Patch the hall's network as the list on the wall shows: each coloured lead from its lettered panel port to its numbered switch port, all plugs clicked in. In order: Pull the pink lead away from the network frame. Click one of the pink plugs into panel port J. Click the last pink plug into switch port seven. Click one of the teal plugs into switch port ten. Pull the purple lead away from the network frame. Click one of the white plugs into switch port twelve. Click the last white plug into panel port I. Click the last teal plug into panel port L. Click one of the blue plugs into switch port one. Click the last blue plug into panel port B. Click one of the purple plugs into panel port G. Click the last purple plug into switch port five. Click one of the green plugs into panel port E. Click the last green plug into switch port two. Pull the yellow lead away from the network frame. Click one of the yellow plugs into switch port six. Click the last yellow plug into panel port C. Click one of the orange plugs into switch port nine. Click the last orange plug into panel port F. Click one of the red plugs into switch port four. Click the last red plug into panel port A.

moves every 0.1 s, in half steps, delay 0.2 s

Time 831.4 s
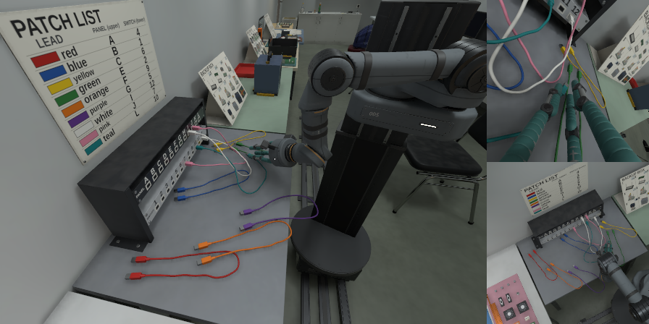C539 R511634437440547565468412534024e552541390

R500508500
R500502500
R500502500500500500482
hold
hold
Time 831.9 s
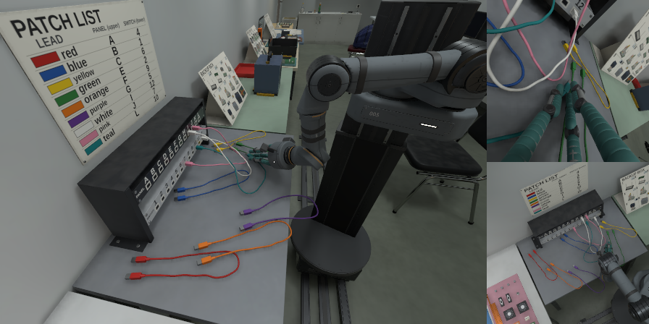C539 R511637437440547564468412534018e552543390

hold
hold
hold
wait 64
R503474495
R504444491500496498500
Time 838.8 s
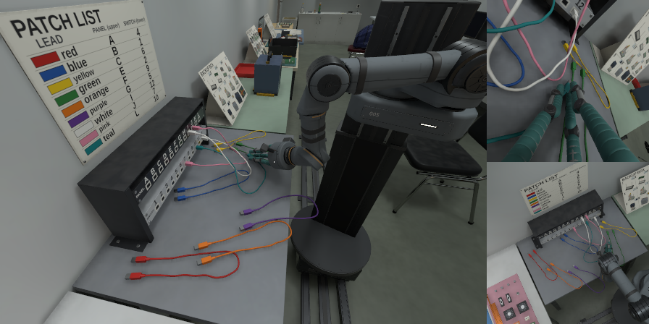C539 R511637437440547565468412534016e552544390

R489420495500486500500
R466408504500476500500
R442410516500470500500
R428418523500464500500
R423422526500460502500
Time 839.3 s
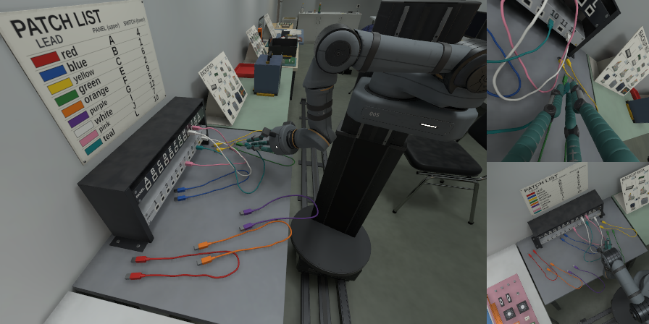C539 R505617437431548555462412529016e555523397

R425420527500458502500
R425422527500458502500e500430582
R425430527500460500500e493436570
R423456526500468500500
R429484521500480500500
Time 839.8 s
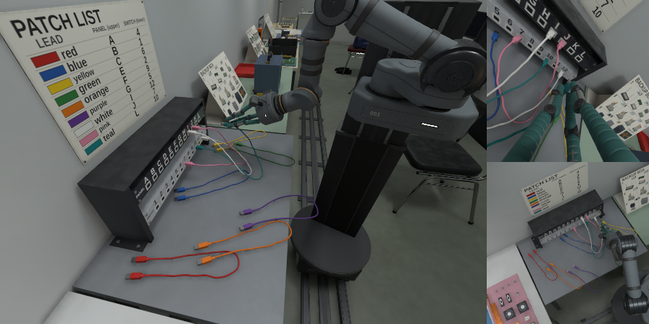C539 R487598443417547530456412516016e557507413

R436502517501490502500
R447518514
R467516508
hold
hold
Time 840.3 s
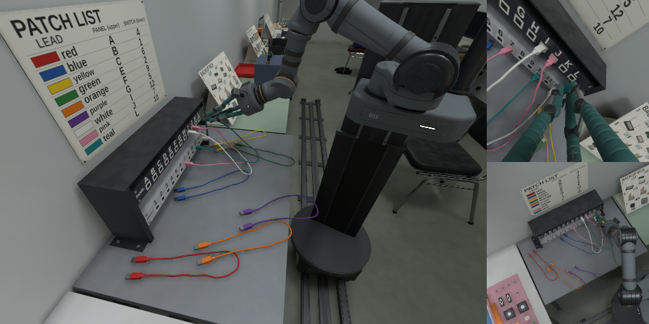C539 R470598448414547519454412509016e550507421

hold
hold
hold
R493498502498494500500
R488498505498490501500
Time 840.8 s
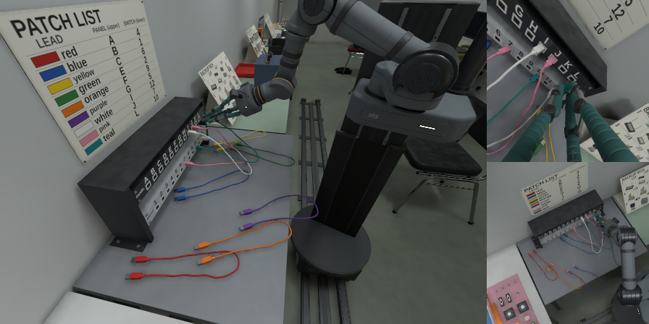C539 R470598448414547520454412509016e550507421

R486500507
R489502503
R489498501500500500500
R491500502
hold
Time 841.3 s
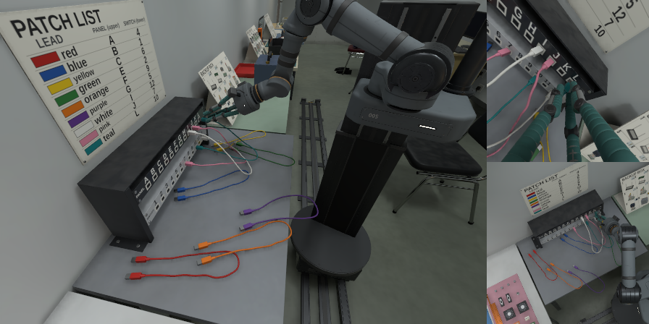C539 R468598449413547515454412508016e549508424

R491500502
hold
hold
hold
hold
R491498504
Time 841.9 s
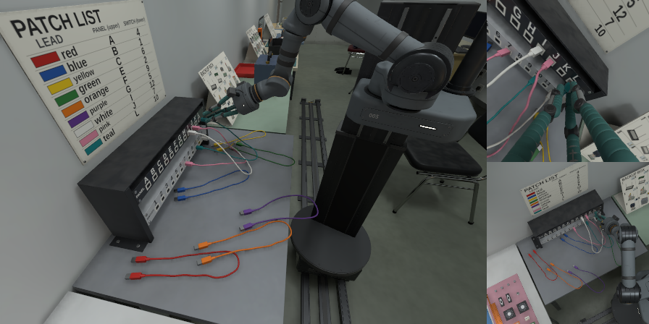C539 R467598449413548515453412509016e548508423

R487498503
R483498504
R483500504
R480500505
R478500507
R478500507
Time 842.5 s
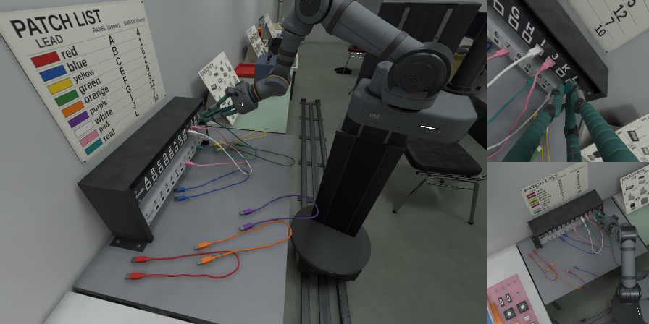C539 R466597449414548515453412509016e548508423

R496502501500500500500
R496500501501500502500
hold
hold
R496502501500500500500
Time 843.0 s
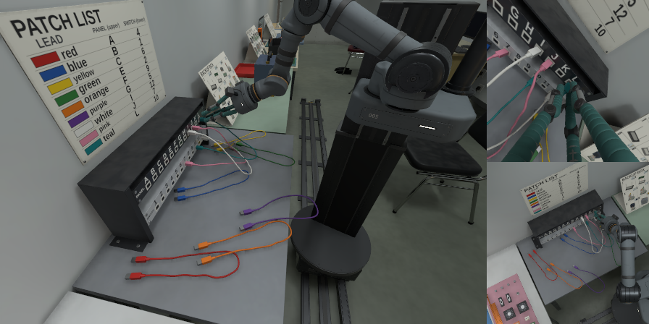C539 R466598449413548515453412509016e548508423

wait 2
R496500501
hold
R491500502501500502500
R489500503
R487498503
R484498504
R483500504
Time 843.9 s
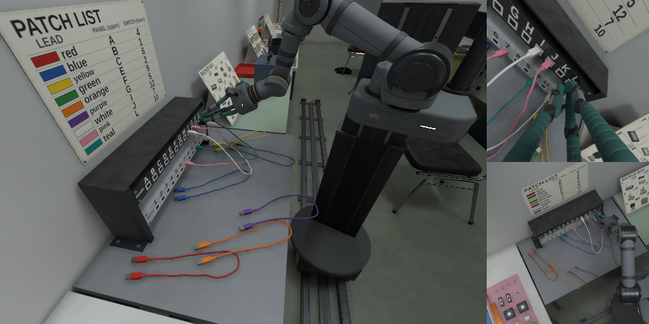C539 R466598449413547515453412509016e547508424

R480500505
R478500505
R476500506
R474498506
R472500505
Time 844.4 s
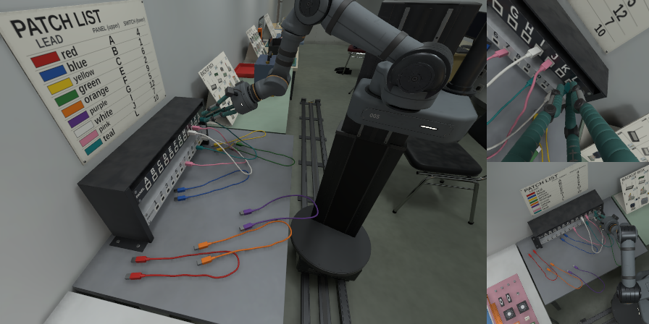C539 R466598449414548515453412509016e547508423

R472500505
R480500505
R478498505
R476498506
R474500506
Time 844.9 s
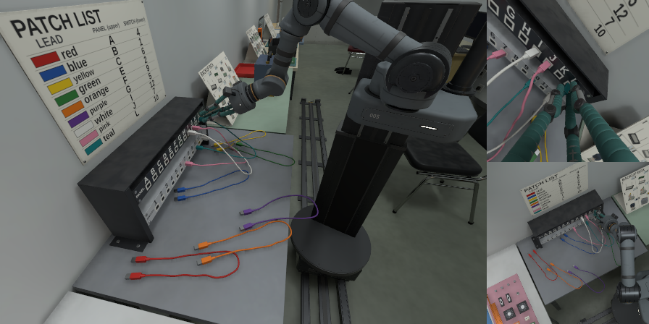C539 R464598449414548515453412509016e546508423

R474500506
hold
hold
hold
hold
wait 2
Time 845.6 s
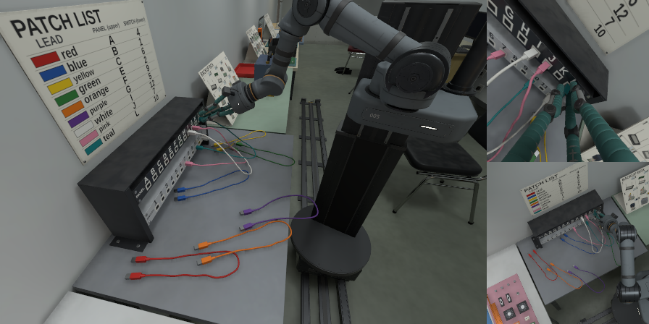C539 R463598450414548515452413509016e546509423

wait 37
R483500504
R484500504501500502510
R487500503501500502507
hold
hold
R496504501
R517498496
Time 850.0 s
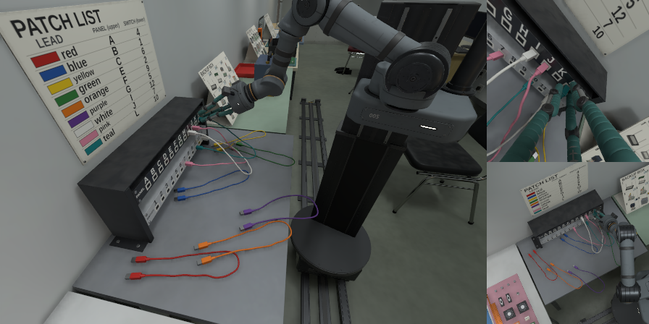C539 R463597450413547515454412509022e546509423

R546488491
R579476483
R597470477500500500507
R596476472500498500500
R584486468e541472508
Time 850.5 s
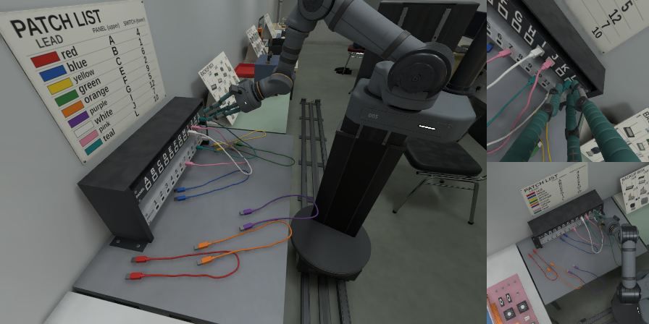C539 R472594448413547516454412508023e552504423

R557502454498494500500e519492507
R530516439500490500500
R506528417500486500500
R490530401500484502500
R482532392500482502500
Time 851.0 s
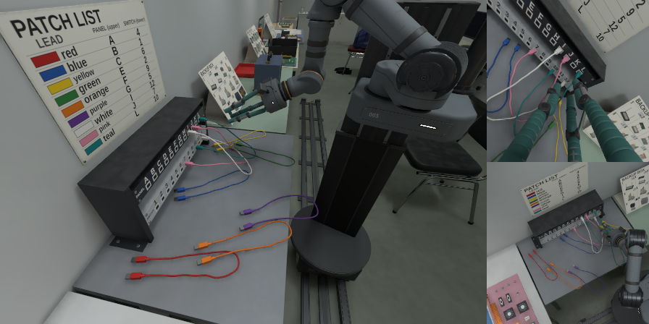C539 R491593435412547511453412506030e560500421

R477532395500482500500
R477532395500482500500
R476532397502484500500
R474534399502484500500
R469538403500484500500
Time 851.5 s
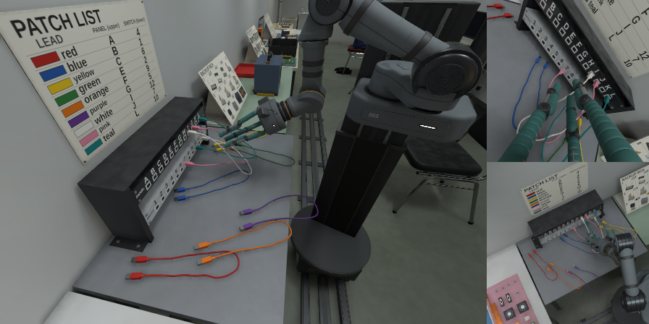C539 R485602407411546497454411498030e551509407

R453546418500484500500
R435552438500488500500
R420560464500492500500
R418562483500494500500
R433564496500496500500
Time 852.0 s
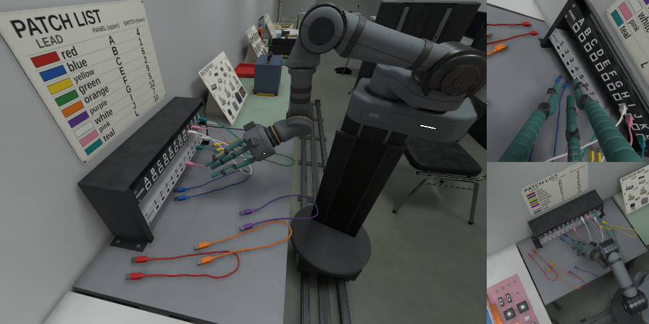C539 R472614385412546486455411492030e541523394

R453560499
R477538500
R493512502
hold
hold
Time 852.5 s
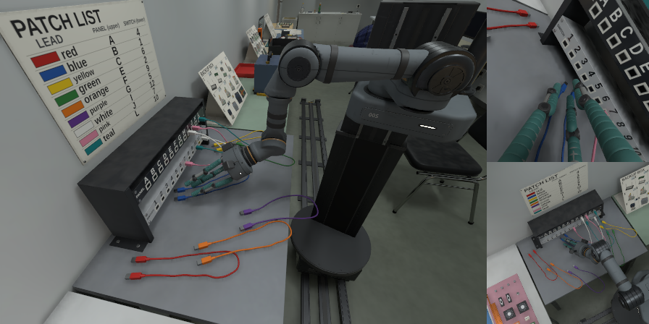C539 R459627383412545483456411491030e534536393

hold
hold
R483510502500498500500
R466520504500498498500
R458528504500498498500
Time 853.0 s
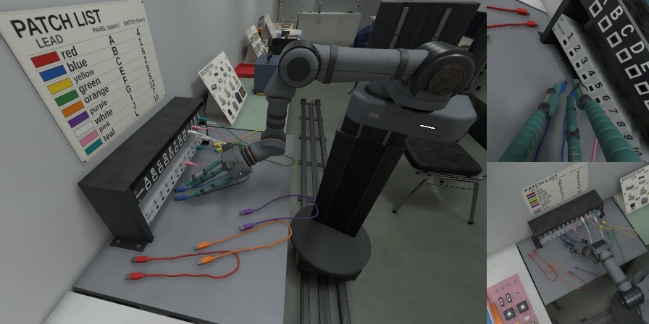C539 R458628383412545483456411491030e533536393

R465530501500498498500
R479530501
R493530502500500500490
R500522500
R500510500
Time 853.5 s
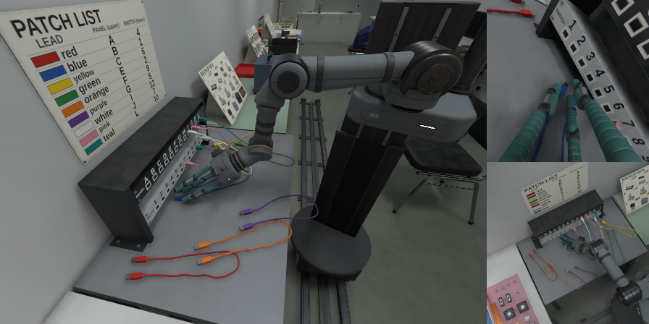C539 R450635383413547482455411490030e530543394

hold
hold
R500502502500500500480
hold
hold
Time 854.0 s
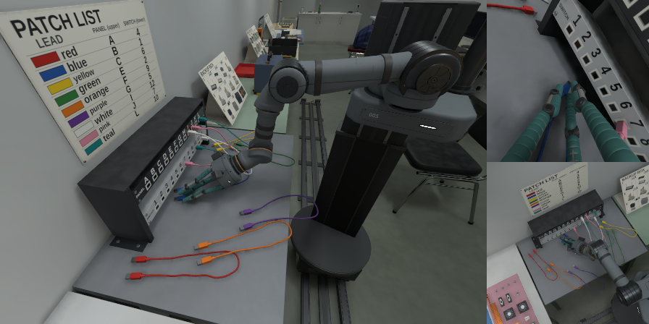C539 R450637384413546482455411490018e529546394

hold
hold
hold
hold
hold
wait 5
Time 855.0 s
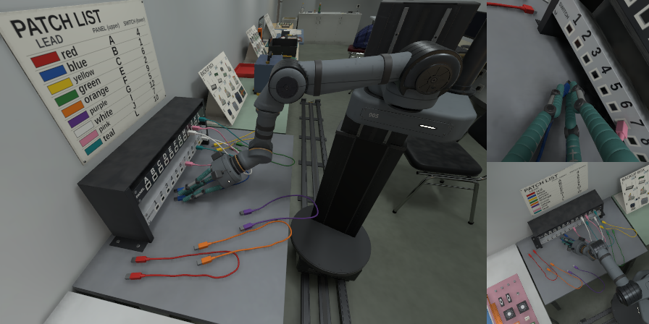C539 R450637383413546482455411490016e529546394

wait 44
R502500500
R521492505
R541482508
R549460508
R543442502500502500500
R526438478500512500500
R513444448500522500500
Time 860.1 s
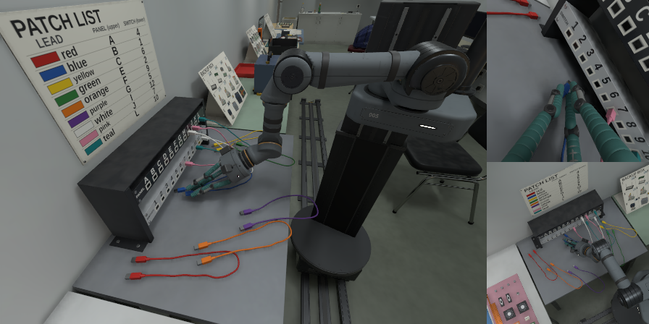C539 R460629385413546483455411490016e533537396

R503456422502530500500
R496464408502536500500
R493468405500538500500
R489474411500536500500
R474490430500528500500
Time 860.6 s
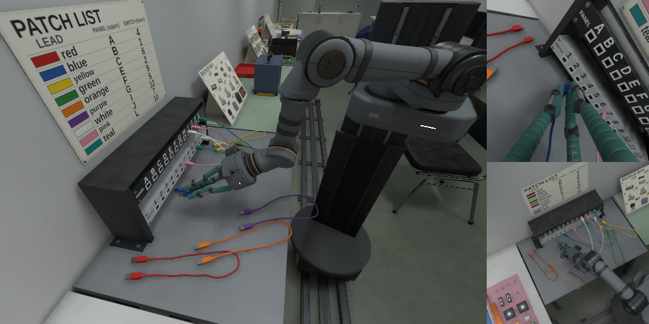C539 R461618368412547502453411501016e541528373

R459508457500520500500
R450520485500510500500
R454522501
R472514503
hold
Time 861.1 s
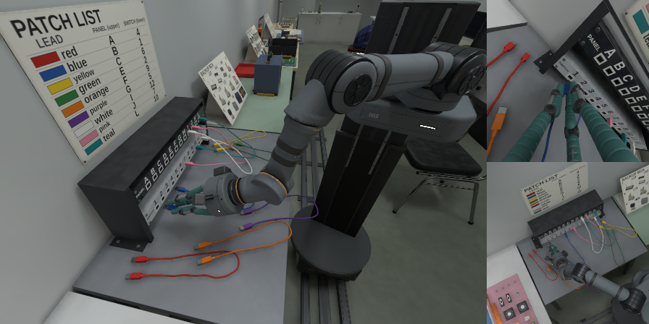C539 R452619356414547520454412510016e543532352

hold
hold
hold
hold
R498500500
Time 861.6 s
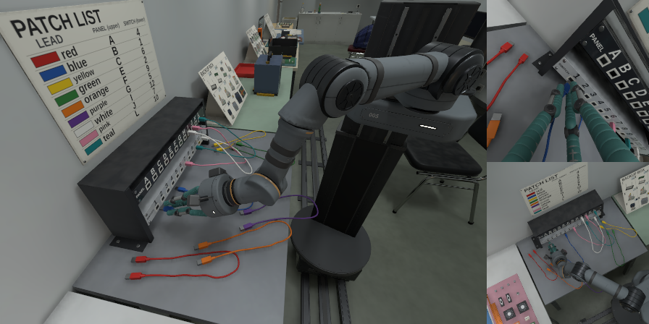C539 R450620356414547519454412510016e540534353

R494500500500504502500
R489500501501506504500
R489500501
R491500502
R491498504
R491500502
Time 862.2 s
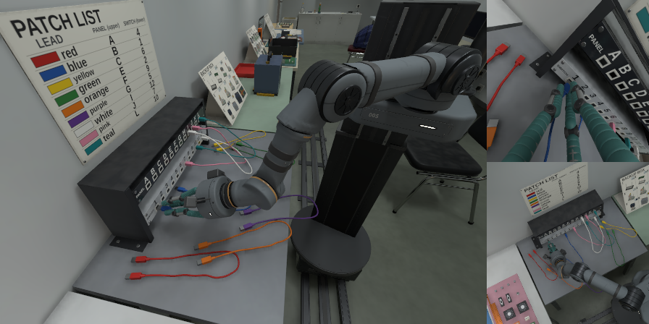C539 R448620357413545522456411510016e540536352

R494500500
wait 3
R494500500
R491500502
R487500503
R483500504
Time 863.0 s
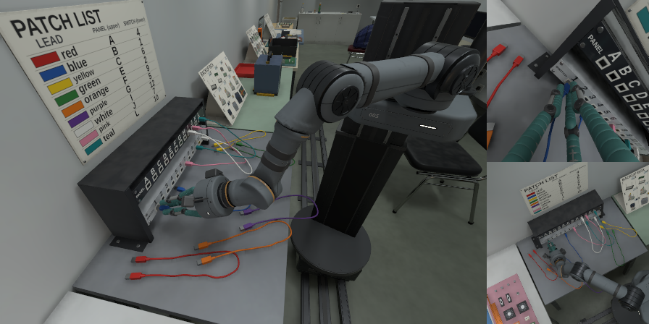C539 R447620357413545522456411510016e539537352

R483500504
R483498504500500502500
R480498505
R480500505
R480498507
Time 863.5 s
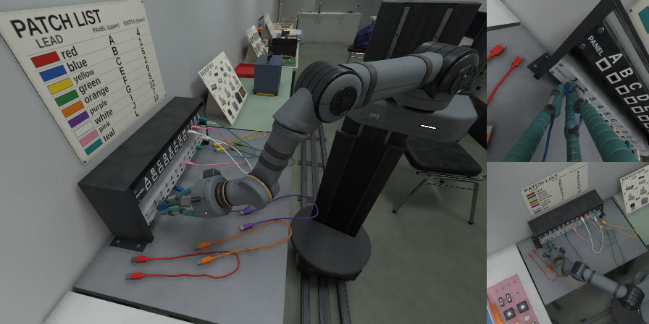C539 R445620357414546522456411511016e538537353

R478498507
R482498506
R480498505
R478498507
R476498506
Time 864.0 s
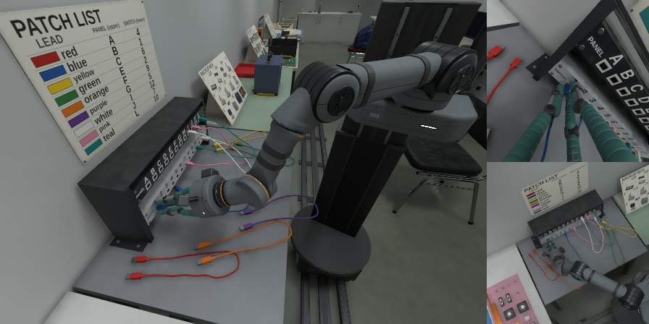C539 R444620357414546522455411511016e537537353

R473498508
R473498508
R473498508
R471498507
hold
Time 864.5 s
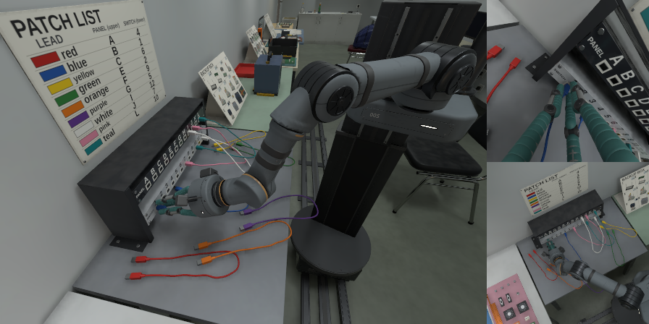C539 R444620357414546522455411511016e537537353

R496502501500500500500
R496502501500500502500
hold
hold
R496500501
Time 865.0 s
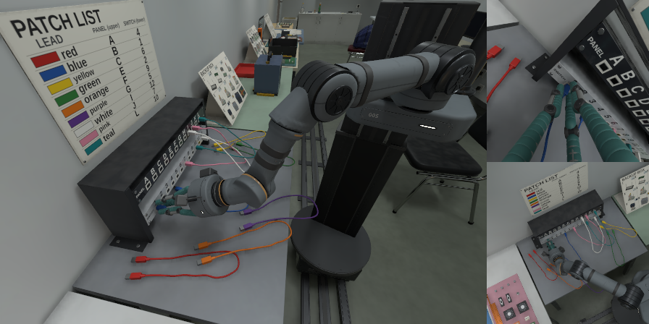C539 R443620357414546522455411511016e537537353

hold
hold
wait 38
R500500500500500500500
hold
hold
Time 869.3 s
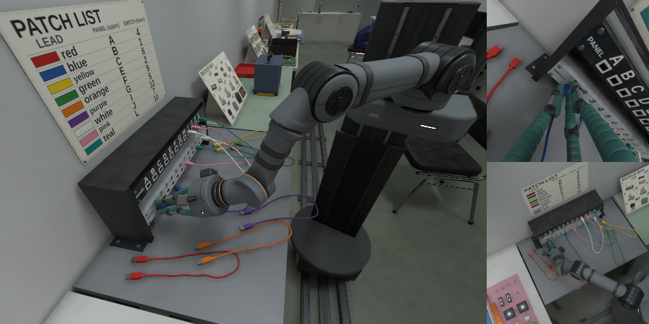C539 R443620357414546522455411511016e537537353

hold
R500500500500500500510
R500500500500500500507
hold
hold
R504498499
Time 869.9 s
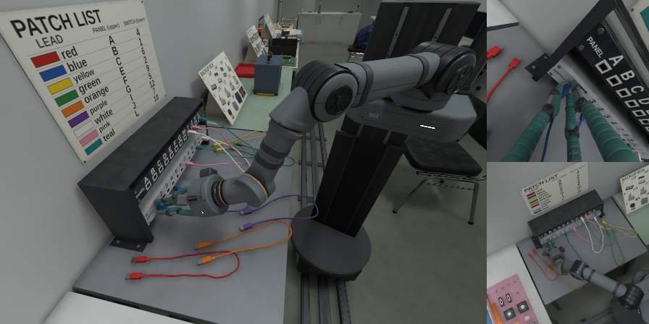C539 R443620358414546522455411511023e537537353

R520486495501500504500
R541472492
R567462486
R584460484
R592466486
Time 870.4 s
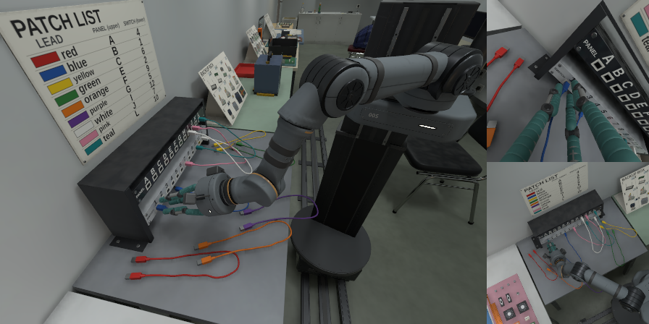C539 R450616356413545521457410510023e541534352

R593472492500504500500
R584480511500506500500
R570488534502510499500
R537504565502512499500
R506522584500512500500
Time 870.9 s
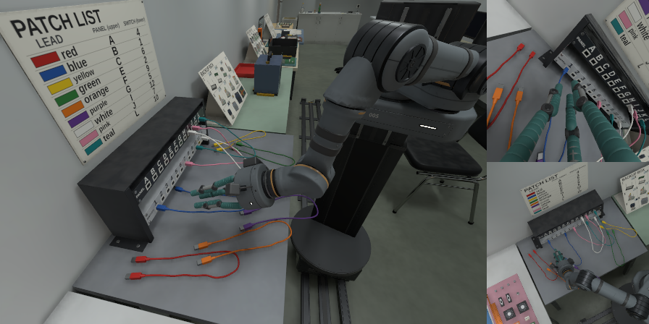C539 R475608357414545523457411512023e557520349

R479542585500512500500
R462554577500510500500
R451560564500508498500
R445558556500506498500
R442550541
